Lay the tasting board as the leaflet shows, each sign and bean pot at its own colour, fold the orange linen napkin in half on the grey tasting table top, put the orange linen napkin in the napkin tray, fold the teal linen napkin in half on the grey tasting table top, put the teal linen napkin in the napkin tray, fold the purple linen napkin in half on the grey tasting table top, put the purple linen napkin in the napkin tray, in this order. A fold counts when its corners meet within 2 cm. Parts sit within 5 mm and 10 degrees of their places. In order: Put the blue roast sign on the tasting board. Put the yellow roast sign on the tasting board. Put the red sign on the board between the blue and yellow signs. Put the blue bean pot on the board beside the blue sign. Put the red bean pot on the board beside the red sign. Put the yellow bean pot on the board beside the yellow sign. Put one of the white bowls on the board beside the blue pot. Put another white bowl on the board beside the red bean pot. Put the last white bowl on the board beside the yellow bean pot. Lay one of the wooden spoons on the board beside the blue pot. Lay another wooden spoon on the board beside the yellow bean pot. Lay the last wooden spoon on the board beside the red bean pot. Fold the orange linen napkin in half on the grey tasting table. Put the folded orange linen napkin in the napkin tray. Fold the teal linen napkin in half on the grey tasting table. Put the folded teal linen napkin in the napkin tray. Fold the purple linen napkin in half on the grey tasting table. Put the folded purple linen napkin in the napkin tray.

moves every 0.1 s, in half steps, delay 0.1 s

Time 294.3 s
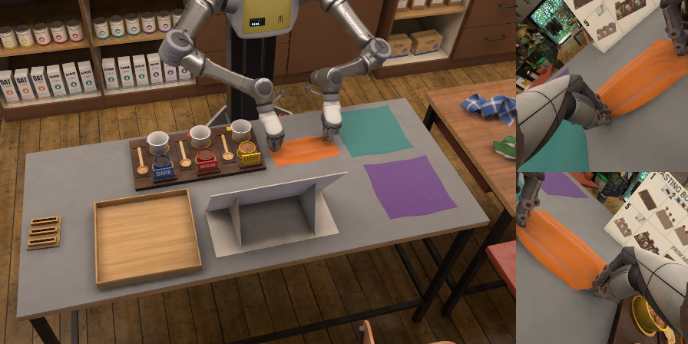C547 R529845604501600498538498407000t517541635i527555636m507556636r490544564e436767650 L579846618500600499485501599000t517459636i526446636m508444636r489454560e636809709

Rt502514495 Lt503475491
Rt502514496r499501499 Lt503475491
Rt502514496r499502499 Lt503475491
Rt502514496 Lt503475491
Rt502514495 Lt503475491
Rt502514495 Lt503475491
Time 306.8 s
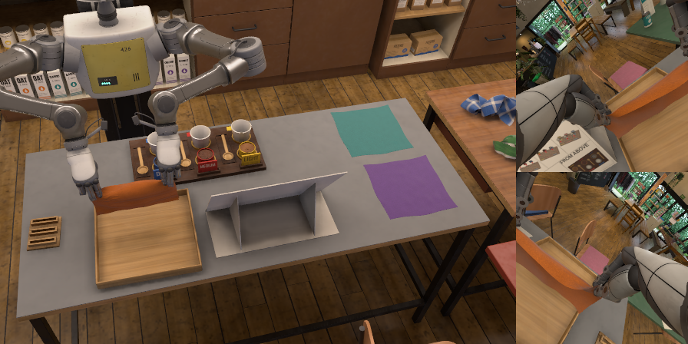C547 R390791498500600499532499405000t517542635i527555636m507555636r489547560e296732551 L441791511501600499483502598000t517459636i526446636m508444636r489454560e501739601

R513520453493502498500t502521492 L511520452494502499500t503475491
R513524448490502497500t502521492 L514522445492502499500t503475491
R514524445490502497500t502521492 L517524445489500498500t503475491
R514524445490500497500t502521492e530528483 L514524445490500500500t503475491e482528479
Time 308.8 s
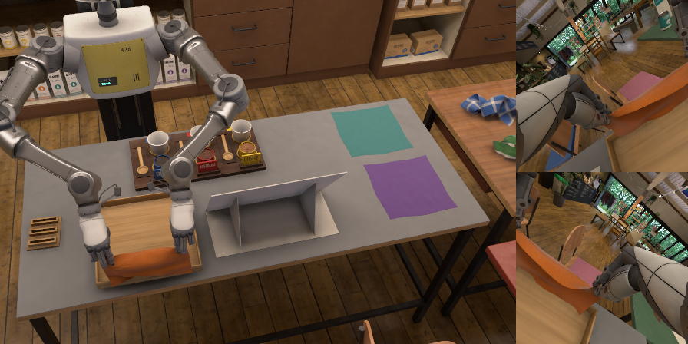C547 R400819459506598480528479406000t517542635i527555636m507555636r489547560e315760541 L452819471503598479485521597000t517459636i526446636m508444636r489454560e487765586

R495512526t502521492 L495512526t503475491
R493512525t502521492 L496514525t503475491
R493516525t502521492 L496516525t503475491
R496518525t502521492 L493518525t503475491
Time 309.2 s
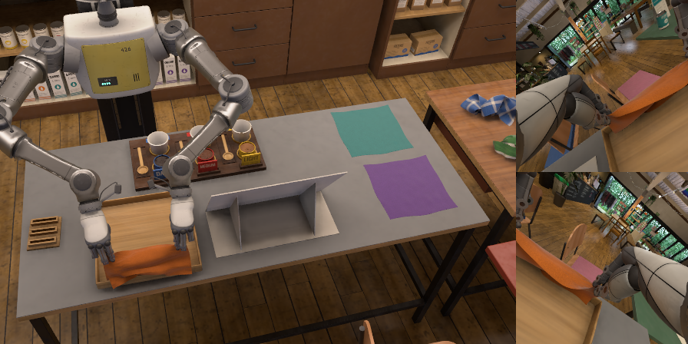C547 R399823464506598480528479406000t517542635i527555636m507555636r489547560e312760542 L451822476503598479485521597000t517459636i526446636m508444636r489454560e491767588

R495518526t502521492 L495520526t503475491
R495518526t502521492 L495518526t503475491
R493518525t502521492 L496518525t503475491
R495518526t502521492 L495518526t503475491
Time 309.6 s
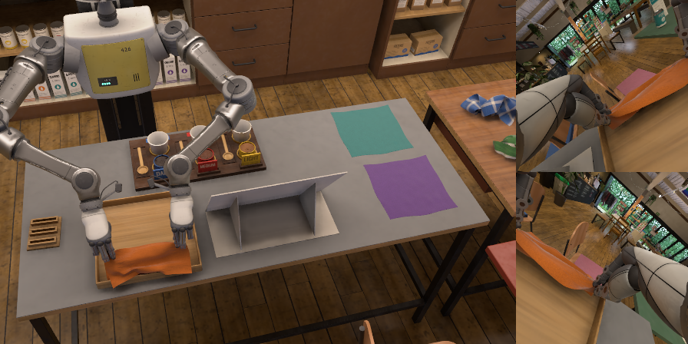C547 R398826469506598480528479406000t517542635i527555636m507555636r489547560e308763542 L450826480503598479485521597000t517459636i526446636m508444636r489454560e494770590

R495520524t502521492 L495518526t503475491e506508505
R496518525t502521492 L496518525t503475491
R495518526t502521492 L496520525t503475491
R495518526t502521492 L495520526t503475491
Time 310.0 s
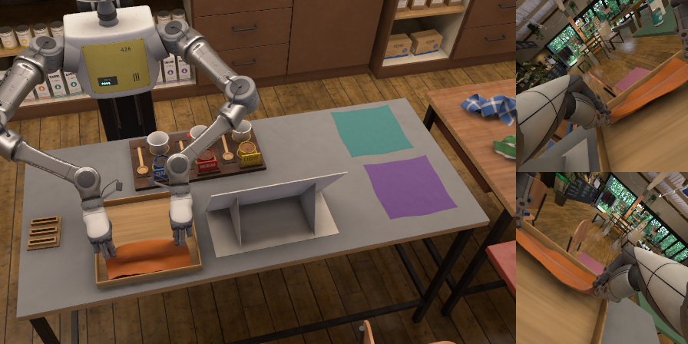C547 R397831474506598480528479406000t517542635i527555636m507555636r489547560e306765542 L449831486503598479485521597000t517459636i526446636m508444636r489454560e496772592

R495518524t502521492 L493518525t503475491
R495518524t502521492e499510498 L493518525t503475491
R493520525t502521492 L495520526t503475491
R493518525t502521492 L496518525t503475491
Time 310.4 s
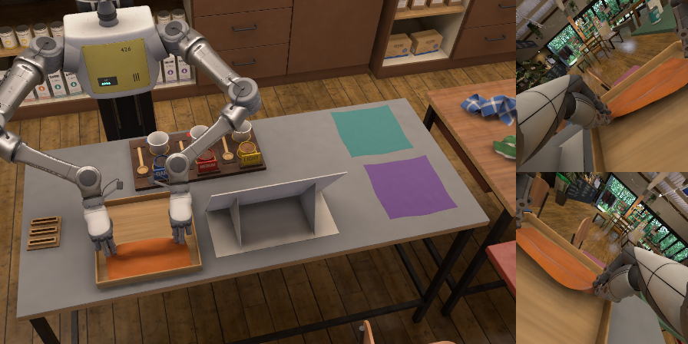C547 R396836479506598480528479406000t517542635i527555636m507555636r489547560e304768543 L448836491503598479485521597000t517459636i526446636m508444636r489454560e499775594

R495516521t502521492 L498514521t503475491
R498510517t502521492 L498512517t503475491
R498504511t502521492 L497506510t503475491
Rt502521492 Lt503475491
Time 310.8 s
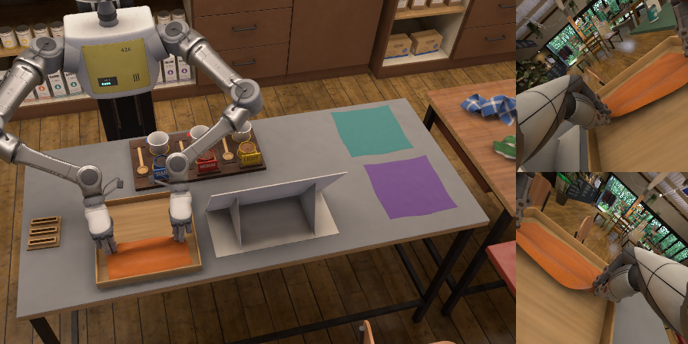C547 R395839483506598480528479406000t517542635i527555636m507555636r489547560e302770543 L447839494503598479485521597000t517459636i526446636m508444636r489454560e500778596

Rt502521492 Lt503475491
Rt502521492 Lt503475491
Rt502521492 Lt503475491
Rt502521492 Lt503475491
R500500503t502516494i497492497m500494496r500499501 L501498504t502480493i498506498m498505496r500500501
R499502506t499501498i499505500m500507499r501498505 L499500506t500496497i500491502m499494499r500502505
R499502508t498486499i501518500m500519500r501498508 L499502508t498513498i501481500m500481500r500502509
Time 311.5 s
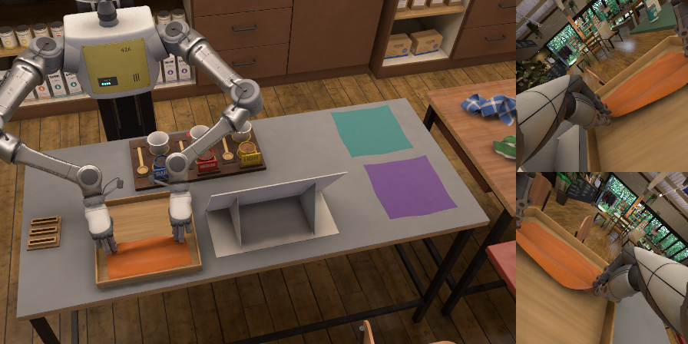C547 R395839483506598480528479406000t517542635i526555636m507555636r489546560e302770543 L447839495503598479485521597000t517459636i526446636m507444635r489454560e500778596

R497502510t497481500i501522500m500520501r500500507 L497504510t497518499i500479501m500480501r500500507
R497502510t497483500i500519498m500515500r500499506 L497502510t497518500i499483499m500485500r500501506
R499500508i499509499m500506500 L498500507t499508500i499492499m500494500
R499498506t500498500 L498498507
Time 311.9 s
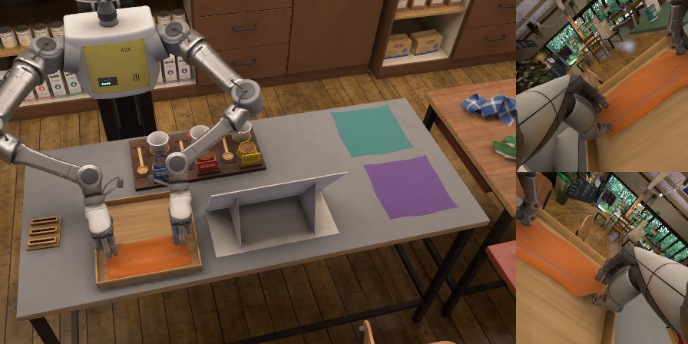C547 R395840485506598480528479406034t514525634i526575636m507576635r489545569e301771543 L447840496503598479485521597034t514474634i526424637m507423635r489456570e501779597

R499498506 L499498508
R498496507 L499496508e498494497
R498490507 L499492506
R498484507 L498484507
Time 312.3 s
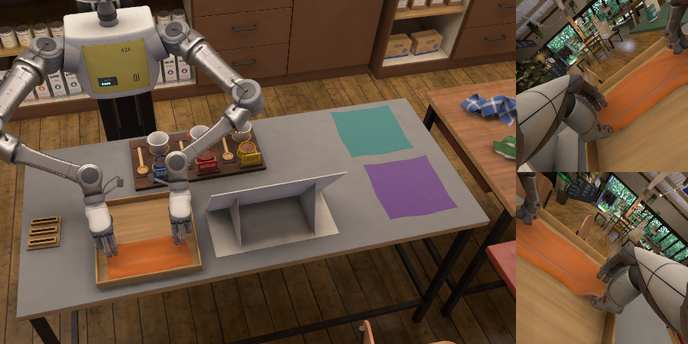C547 R394840485506598480528479406039t514523634i526578635m507578635r489544571e301771544 L447840497503598479485521597039t514477634i525422636m507421635r489457571e501778597

R499480508 L499480508
R499472508 L499472508
R499464508e500474500 L499464508
R499460508 L497460510
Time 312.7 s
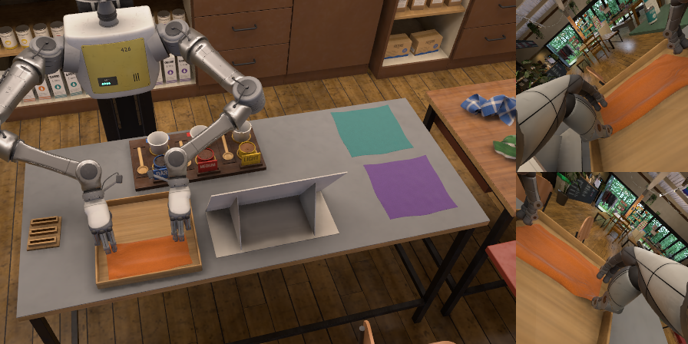C547 R394836487506598480528479406039t514523634i526578635m507578635r489544571e300769544 L446836498503598479485521597039t514477634i525422636m507421635r489457571e502776598

R499460508 L497460510
R497466510 L499464508
R498468507 L499470506
R499478506 L499480506
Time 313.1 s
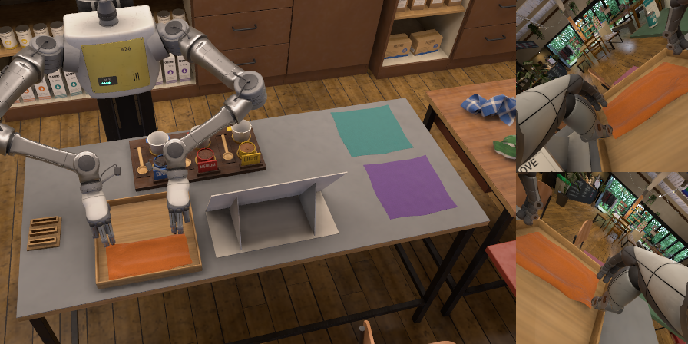C547 R394828488506598480528479406038t514523634i526578635m507578635r489544571e298763544 L446828500503598479485521597039t514477634i525422636m507421635r489457571e503771598

hold
hold
R500498503i500499500 Lm500501500
R498492507t500497500i500503500m500503500 L498492507t500503500i500497500m500498500
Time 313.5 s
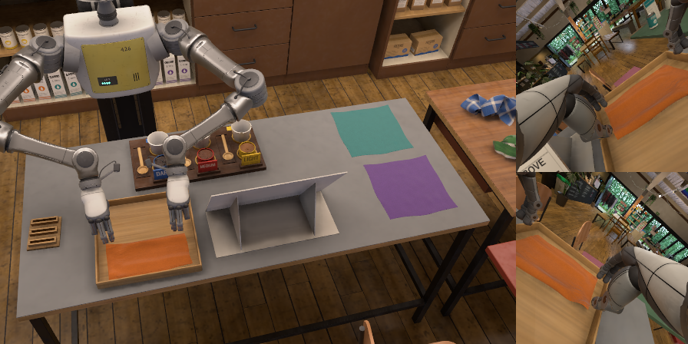C547 R394826489506598480528479406038t514523634i526578635m507578635r489544571e298762544 L446826500503598479485521597039t514477634i525422636m507421635r489457571e504770599

R497482512i500503500 L497484512
R495470521 L494472522e504480502
R493462530 L491462529
R491458544501494502500 L490458540502506499500
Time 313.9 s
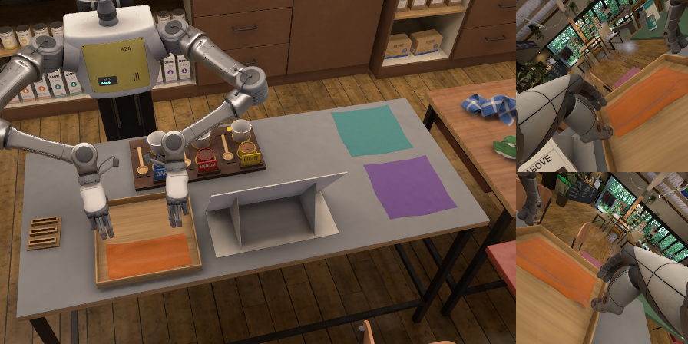C547 R393822491506598480528479406044t514521634i526581636m507581635r489544571e297759545 L445822503503598479485521597044t514479634i525419636m507420635r489457571e504767599

R491464554504486502500e475466513 L488464551504512499500
R490474560507476502500 L488472561507520500500e523468528
R490486567511468504500 L487484570510526500500
R491492569511466504500 L486490572511532502500
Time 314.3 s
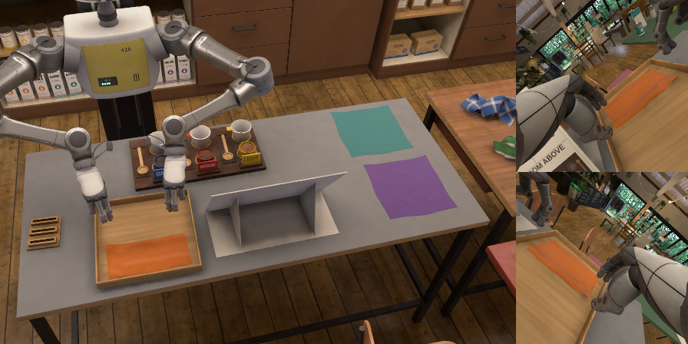C547 R391816503507598484540482410044t514521634i526581636m507581635r489544571e291753548 L442816514501598482496518598044t514480634i525419636m507419635r489457571e509761604

R491496569509464506500 L485496574513534500500
R491496569510464507500 L485496574512536499500
R490496567510464507500 L486496572513536498500
R492496563509466506500e482472516 L488496568512532499500e514468529
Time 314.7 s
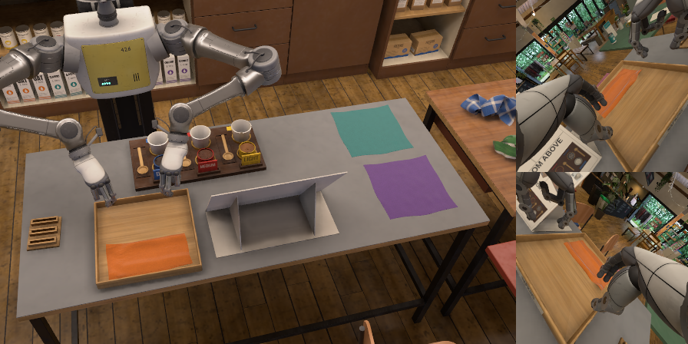C547 R389815517506599492562490423044t514521634i526581636m507581635r489544571e283749552 L439815529499599489520511597044t514480634i525419636m507419635r489457571e515756613

R493496558509468506500 L488496561510528497500
R494496549506474505500 L488496551509524498500
R495498541505480504500 L491498542507520500500
R496498528504486502500 L494498529506514498500
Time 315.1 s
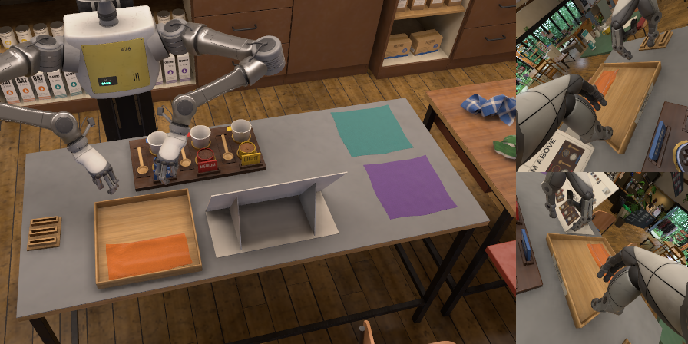C547 R387814529503600497578496437044t514521634i526581636m507581635r489544571e280744555 L436814542499600496539504592044t514480634i525419636m507419635r489457571e518751619

R498498517502490503500 L496498518503508498500
R499498508 L497498510
hold
hold
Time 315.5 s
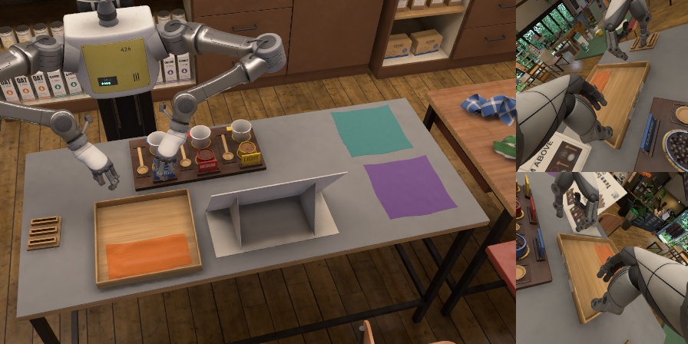C547 R387814532501600499581498442044t514521634i526581636m507581635r489544571e279742556 L436814545500600498543502590044t514480634i525419636m507419635r489457571e519749620

hold
B499502500
B498507500
R501498504 B497512500
B496517500
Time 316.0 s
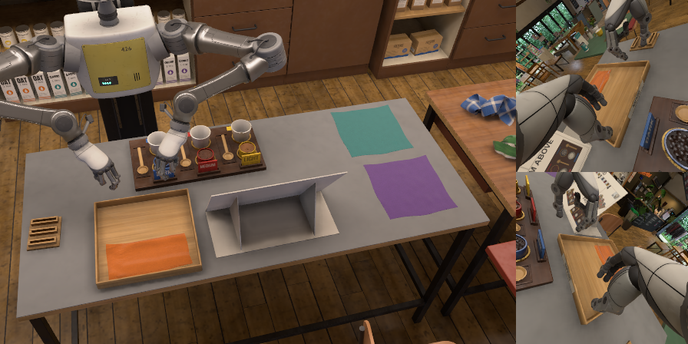C547 R388814533502600499581498442044t514521634i526581636m507581635r489544571e280742556 L437814545500600498543502590044t514480634i525419636m507419635r489457571e520749621

B494521500
B493526500
B492531500
B491536499
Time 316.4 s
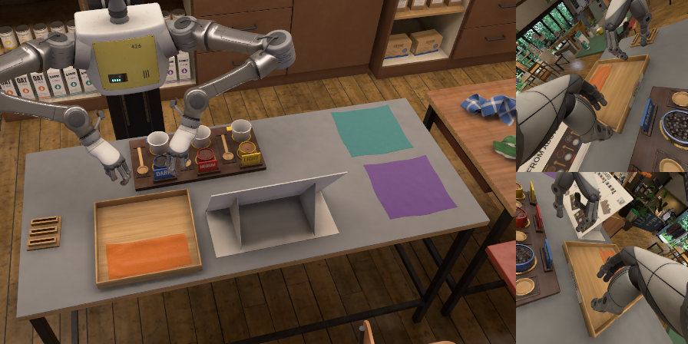C547 R397814538501600499581498442044t514521634i526581636m507581635r489544571e288742561 L446814551500600498543502590044t514480634i525419636m507419635r489457571e527749626

B489540499
B488544500
B487548500
B487552500
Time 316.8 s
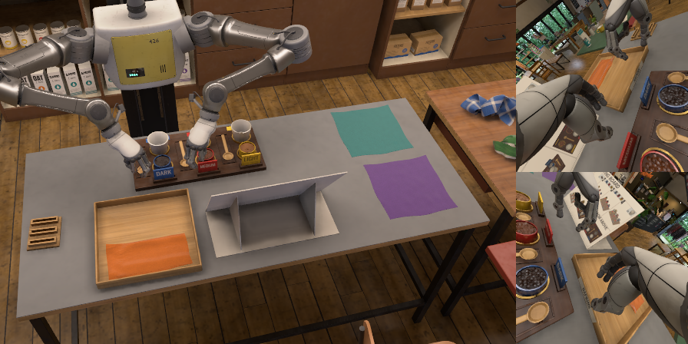C547 R412814547501600499581498442044t514521634i526581636m507581635r489544571e302742570 L461814560500600498543502590044t514480634i525419636m507419635r489457571e542749634

B486555500
B485558500
B483561499
L501498504 B483564499
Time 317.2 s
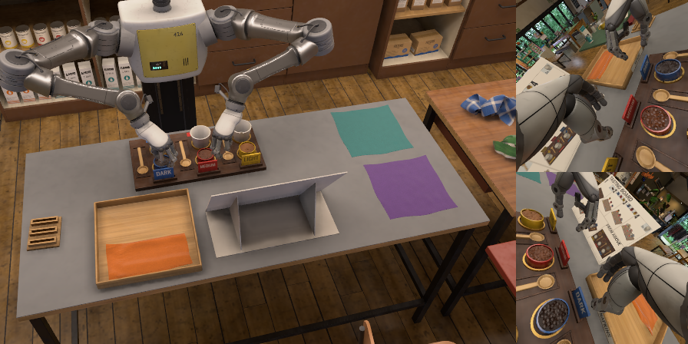C547 R433814559501600499581498441044t514521634i526581636m507581635r489544571e323742581 L482814572500600498543502590044t514480634i525419636m507419635r489457571e563749646

B482566500
B482569500
B481570500
B481572499
